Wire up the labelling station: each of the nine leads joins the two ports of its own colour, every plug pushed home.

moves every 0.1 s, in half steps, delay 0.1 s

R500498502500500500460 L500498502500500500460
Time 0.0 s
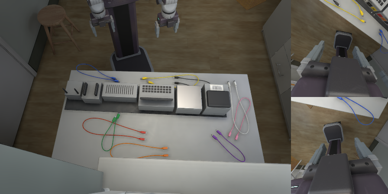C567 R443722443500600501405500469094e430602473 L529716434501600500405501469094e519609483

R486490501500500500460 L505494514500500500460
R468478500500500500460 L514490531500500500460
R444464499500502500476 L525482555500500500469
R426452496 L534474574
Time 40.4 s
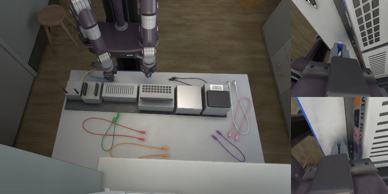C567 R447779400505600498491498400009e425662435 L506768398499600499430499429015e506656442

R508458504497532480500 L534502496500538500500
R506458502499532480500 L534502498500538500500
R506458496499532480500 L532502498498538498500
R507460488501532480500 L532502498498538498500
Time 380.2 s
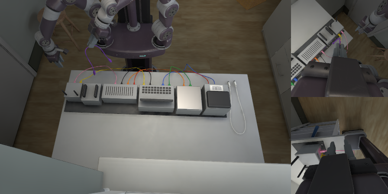C567 R367762417500600500495500600030e413659447 L429704405445578470447496585003e524653455

hold
hold
hold
hold
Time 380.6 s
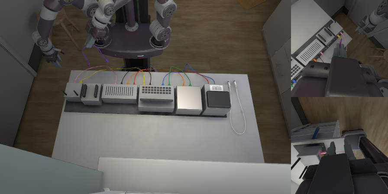C567 R366762417500600500495500600030e409659447 L428703405444577470447495585003e520653455

hold
hold
hold
hold
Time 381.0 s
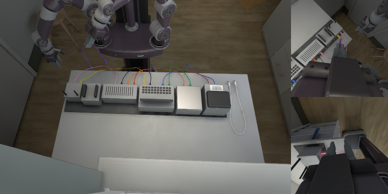C567 R365762417500600500495500600030e409659447 L427704405445578470447495585003e520653455

hold
hold
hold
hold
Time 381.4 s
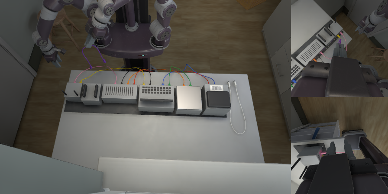C567 R365762417500600500495500600030e409659447 L427704405445578470447495585003e520653455

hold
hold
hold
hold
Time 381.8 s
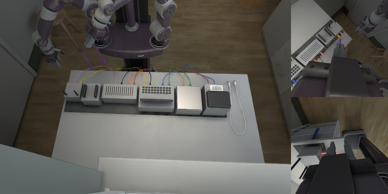C567 R365762417500600500495500600030e409659447 L427704405445578470447495585003e520653455

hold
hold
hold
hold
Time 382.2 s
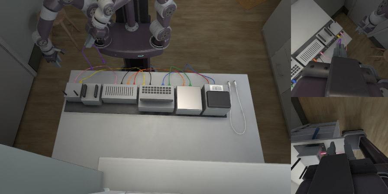C567 R365762417500600500495500600030e409659447 L427704405445578470447495585003e520653455

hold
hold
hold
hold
L502508500504496500500
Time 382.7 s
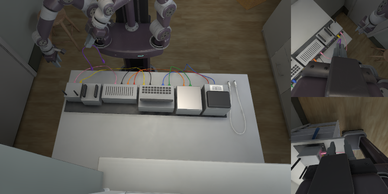C567 R365762417500600500495500600030e409659447 L427704405445578470447495585003e520653455

L502522500508492498500
L502538498510492494500
L500552496512492491500
L500566496514492489500
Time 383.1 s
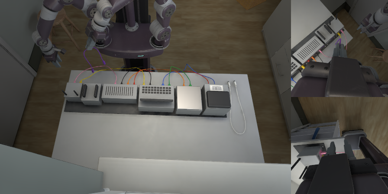C567 R365762417500600500495500600030e409659447 L427711404450582472442492581003e516654453

L502578496513492485500
L508582496513492483500
L516582495513492481500
L528576497513492481500
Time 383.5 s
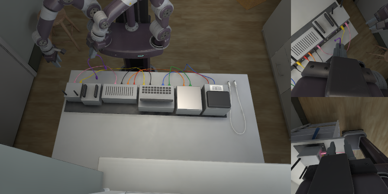C567 R365762417500600500495500600030e409659447 L427727403460589478437491577003e510655449

R506498500 L540570498511490481500
R524500497 L554564499511490481500
R546502492 L564556499511492481500
R569502485500502500500 L574550498511492481500
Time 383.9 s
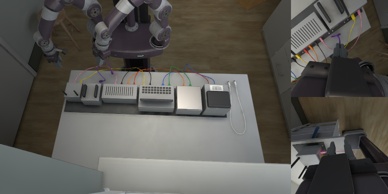C567 R370762416500600500495500600030e411659447 L438744402476596484430494571003e505657445

R587504480 L578546500511490481500
R597504479500502500500e539488510 L578544502511490483500
R601504479498504498500e534484508 L578544500511490483500e502498494
R603506479 L578546500511490485500
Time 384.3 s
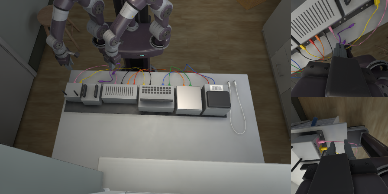C567 R387763412499600501497499600030e418657449 L452752402487599491425497567003e506657444

R601506479500502498500 L576546500509490486500
R601504479500502498500 L572546501507490488500
R601504477 L568546501508490492500
R599506479498502496500 L558542501506490494500
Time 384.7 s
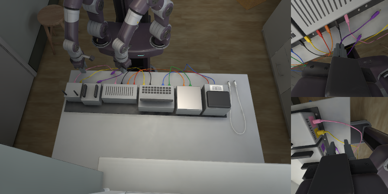C567 R411765407499600501499499600030e426655450 L470764402497600498420499560003e507659440

R593506480498504496500 L548534500504490496500
R575504484 L534524500502490496500
R552502490 L522514501500492498500
R528500495500500498500 L510506502
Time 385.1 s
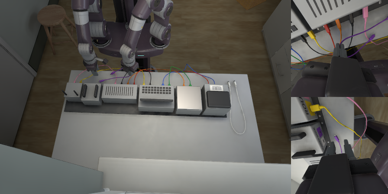C567 R426766403499600500501500600030e428656448 L478770402500600500416500554003e507660437

hold
hold
L500498500
hold
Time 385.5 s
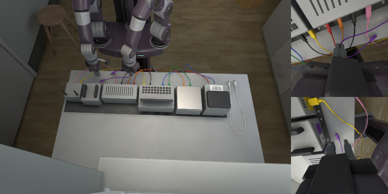C567 R427766403500600500501500600030e429656448 L478770402500600500416500554003e507660437

hold
hold
R502498500 L500500500
hold
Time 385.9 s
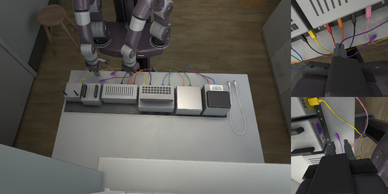C567 R427766403500600500501500600030e429656448 L478770402500600500416500554003e507660437

L500498500
hold
hold
R502512498500492500494e500512496 Le504510508
R504526496500482500500e501514482
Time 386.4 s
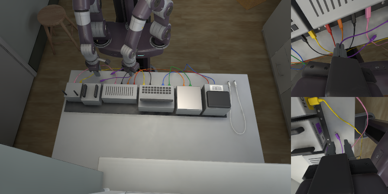C567 R427766403500600500500500600026e429657447 L478770402500600500416500554003e508661438

R506536496500474500500e500514466
R508542494500470500500e502512454
R508544494500468500500e502516452
R508544494500470500500e502520454
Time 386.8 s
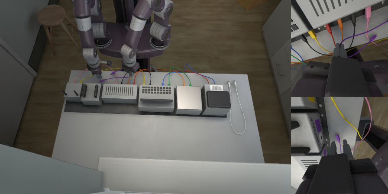C567 R429775401500600500480500598024e429660439 L478770402500600500416500554003e508661438

R506540496498478500500e502520458
R504538498498486500500e502516462
R502532500
R500526500
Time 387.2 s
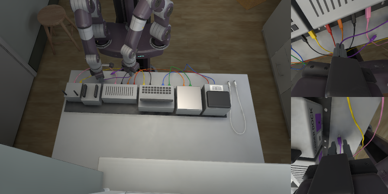C567 R430784400500600500466500594024e429664430 L478770401500600500416500554003e508661438

R500516502
R500506502500500500487
R500504502
R500508500
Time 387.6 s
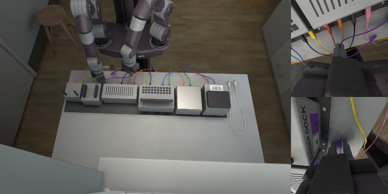C567 R429787401500600500466500594012e429665427 L478770401500600500416500554003e508661438

R502512500
R502512502
R502512502
R500512502500500500494
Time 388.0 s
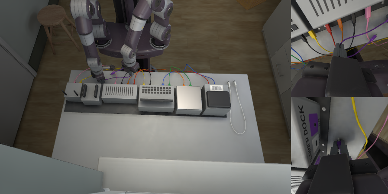C567 R429788400500600500466500594012e429666426 L478770402500600500416500554003e508661438

R500512502498500500494
R502512502498500500494
R502512500
hold
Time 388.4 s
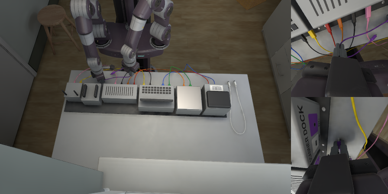C567 R429788401500600500466500594011e429666426 L478770402500600500416500554003e508661438

hold
R502494500498496500500
R500478500498490500500 L500498498
R500464502500480500500 L496486492500496500500
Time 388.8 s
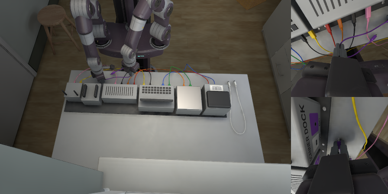C567 R430787400500600500464500593011e429666427 L478770401500600500416500554003e508661438

R498460504500470500500 L491474488500494500500
R498464504502464500500 L487470483500492500500
R498464502502462500500 L483474477500492500500
R494466500500462500500 L477486473500492500500
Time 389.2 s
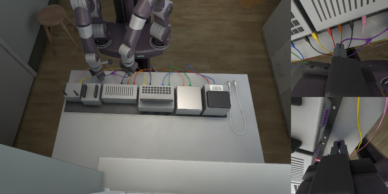C567 R429779401500600500443500582011e429662434 L476765398500600500413500550003e508661438

R490468502500464502500 L473498473500492500500
R482472505500464502500 L475510475500492500500
R478478505500464500500 L481522481500492500500
R476486505500468500500 L492532490498492500500
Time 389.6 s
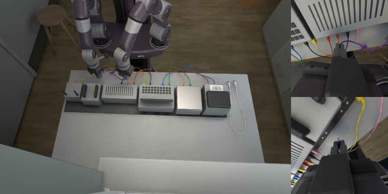C567 R426773401500600499423500564011e428659441 L470766392500600500410500544003e505662434

R478494505500474502500 L502536496498492500500
R486498505500484502500 L508536502500492500500
L508530504500494500500
L508518502498496500500
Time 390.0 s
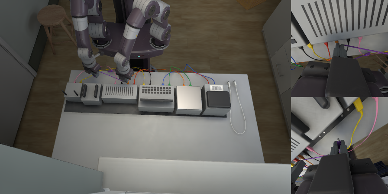C567 R423772402500600499414501551011e427658443 L470774392500600500408500539003e501666429

hold
hold
hold
hold
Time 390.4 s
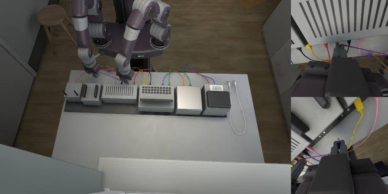C567 R423772402500600499414501551011e427658443 L470775392499600500408499538003e501666429

L504496502500504498500
R500500504 L502488502500508498500
R498496506502502502500 L498478504498512500500
R496488508 L494470504496512502500
R492478508500502500500 L490460504494514502500
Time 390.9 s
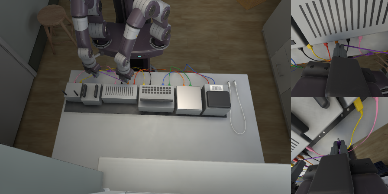C567 R422772402500600500414500552011e427658444 L469772392499600499410499544003e502665431

R488468509500502500500 L484450507492516504500
R484462509500504500500 L478444507490518506500
R480458509 L474440505490516508500
R474458507498504502500 L468440506490516510500
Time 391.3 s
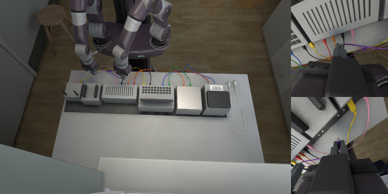C567 R419765404500600500415501553011e427656451 L465761393494600493416499554002e506660438

R470460505494504502500 L462442504488516511500
R466464506494502504500 L458444504487516513500
R460466506492502504500 L454448504487514513500
R456470502492502504500 L450452500489514513500
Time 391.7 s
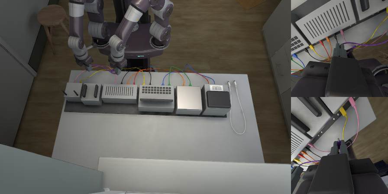C567 R412756405499600496416501555011e429655460 L457749394485598485423498564002e510658444

R452474498492504506500e505492514 L446456499489516513500
R450478494490504508500 L444460495488516511500
R450482492490504508500 L444464493490516508500
R452484492492502506500 L448472492492516506500
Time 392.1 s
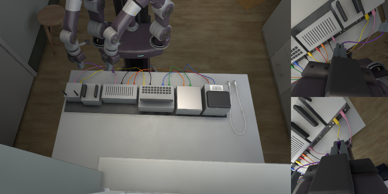C567 R402751404495599489418502557011e429654462 L445740393475595479431498572002e508657445

R453484490494502506500 L451476490492516506500
R457486490494504508500 L457480490492516504500
R463488490496504506500 L465484490492516504500
R474490491496502504500 L474490493492516502500
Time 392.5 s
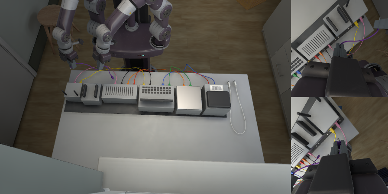C567 R393749403491598485419502558011e429654461 L435736392470593478439500579002e505657443

R482492495496502504500 L482492495492516500500
R488494497498504502500 L488494497492516498500
R494494498 L494496498494514498500
hold
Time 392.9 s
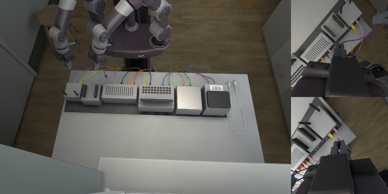C567 R388747401489598483420501560011e428654459 L430734390467591476450505587002e503658442

L502498500498504500500
L502498502500502500500
hold
hold
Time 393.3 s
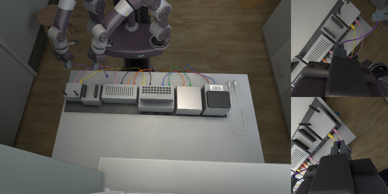C567 R388747401489598483420501560011e428654459 L430734390467591476453506588002e503658442

hold
hold
L504498500
hold
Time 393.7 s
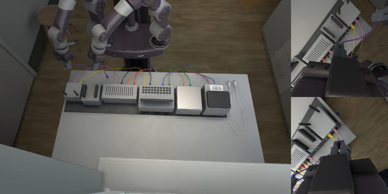C567 R388747401489598483420501560011e428654459 L430734390467591476453506588002e503658442

hold
hold
L502500502
hold
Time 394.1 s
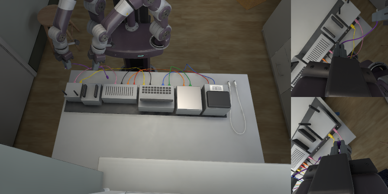C567 R388747401489598483420501560011e428654459 L430734390467591476453506588002e503658442

L502498502
hold
hold
hold
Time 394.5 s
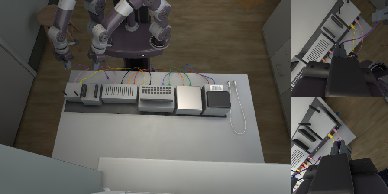C567 R388747401489598483420501560011e428654459 L430734390467591476453506588002e503658442

R502500498500498500500 L500506498500502498500
R500502496504494500500 L498514496500504496500
R494512494506492498500 L492528496502506494500
R488522495508492498500 L486538497504506494500
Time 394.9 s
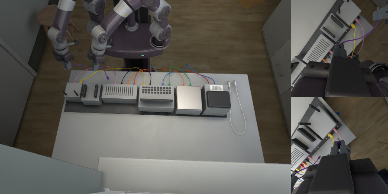C567 R387748400490598485418500557011e426654457 L429737390469592478455507589002e500659440

R478530499510492498500 L476546501504506494500
R468534504510492496500 L466548506504508494500
R458532510508492496500 L459548512504508494500
R455528516508492498500 L453544516504506496500
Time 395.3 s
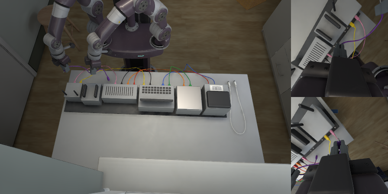C567 R382755400494599491415500553011e421655450 L423746390473594482460506591002e494663437

R453526520508492498500 L451542520504506498500
R451524520508492498500 L449540522504508498500
R451526518506492500500 L451540522504508498500
R453528518504492500500 L453544520502506498500
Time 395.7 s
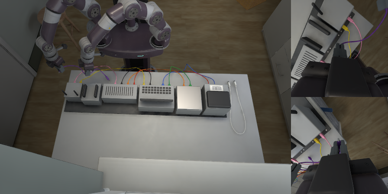C567 R371761404497600496412500548011e412658444 L412756394475596486465505593002e483670433

R455530518504494500500 L455546520502506498500
R459530518504494500500 L455546520502506498500
R465524514504492500500 L463540516502506500500
R473516511502492498500 L471532513500506500500
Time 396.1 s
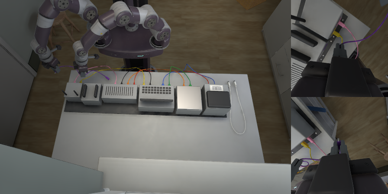C567 R361768407499600499410500543011e403662440 L402766398477597488469504595002e473678432

R482506509502494498500 L480522511500506500500
R490498504500494500500 L488514507
R496496502 L494504504500502502500
hold
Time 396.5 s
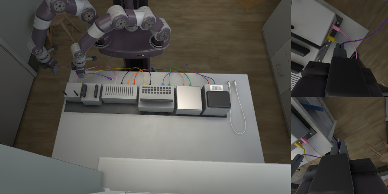C567 R357769409500600499408500538011e399664439 L398771400476597489472504596002e468683431

L502498502
hold
L502498500500500500526
hold
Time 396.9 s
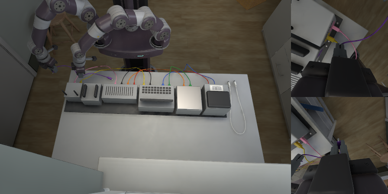C567 R357769409500600500408500538011e399664439 L397771400476597490473504596017e468683431

hold
hold
L504498502500498500500
L508492502502488500500
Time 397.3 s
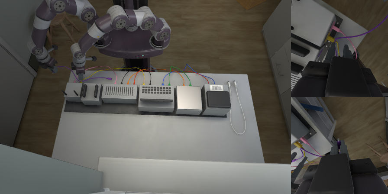C567 R357769409500600500408500538011e399664439 L398771400476597489472504596028e468683431

L512484503506476500500
L516480503510468500500
L518480503510464500500
L522486503510464500500
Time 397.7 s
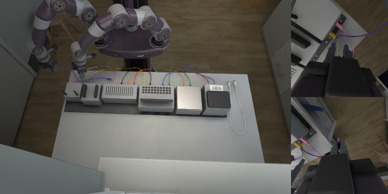C567 R357769409500600500408500538011e399664439 L400768400479597490452498588028e470681432

L524490505510464498500
L526492507510464498500
R504498500500498500500 L528494507508464498500
R518500497500494500500 L528498507508464500500
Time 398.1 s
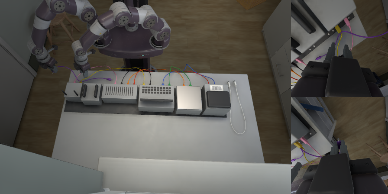C567 R357769409500600500408500538011e399664439 L405766401482598492432494573028e472679432

R536502492500488500500 L526498507508464500500
R553502485500484500500 L528498507508464498500
R563502481500480500500 L528500507508464498500
R555504485500482500500 L528500507508464498500
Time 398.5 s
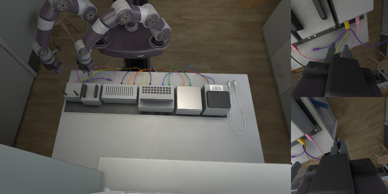C567 R367770406500600500404500527011e404662438 L411766402485599493413490549028e475676433

R540502490500488498500 L526498507508464498500
R522500495500494498500 L526498507508462498500
L526498507506462498500
L528498507506464496500
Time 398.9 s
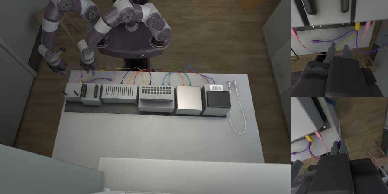C567 R373771404500600500402500522011e406662437 L416766403488599495404490526028e477674433

L528500507506464496500
L528500507506464498500
L528500507506464498500
L526498507504462496500
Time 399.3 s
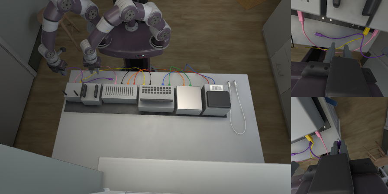C567 R373771404501600500402500522011e406662437 L422767404491600496400491498028e479673434

L526498507504462496500
L526498509504464496500
L528498509504464496500
L528498507504464496500
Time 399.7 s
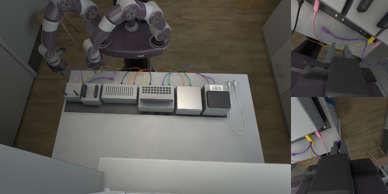C567 R372771404501600500402500522011e406662437 L428766406495600497406495467028e482670434

L528500507504464496500
L526498507504462496500
L526498507504464496500
L524500507502468496500
